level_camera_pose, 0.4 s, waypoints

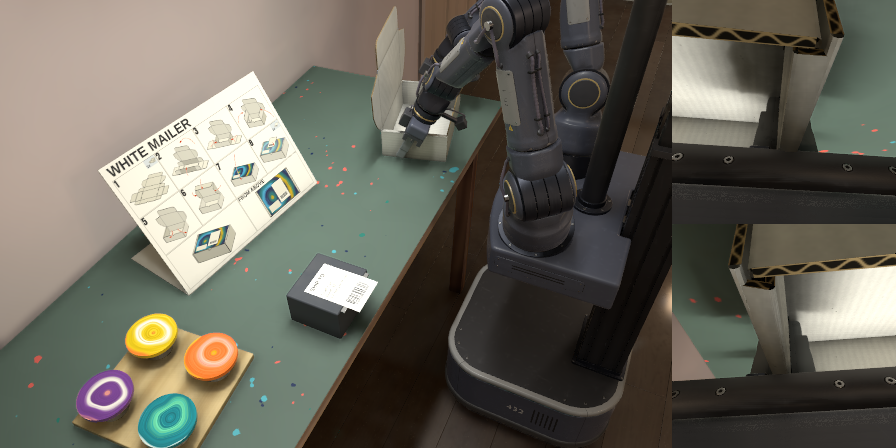R 162 849 1393, -45 88 14, -29 0 -96, 9. L 93 854 1163, -42 90 13, -29 0 -96, 9. Base. Camera 872, -6 68 73, 100 9 0
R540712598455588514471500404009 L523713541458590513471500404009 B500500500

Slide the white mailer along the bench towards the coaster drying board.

R541716598455588513471500404007 L522714541455588513472500404000
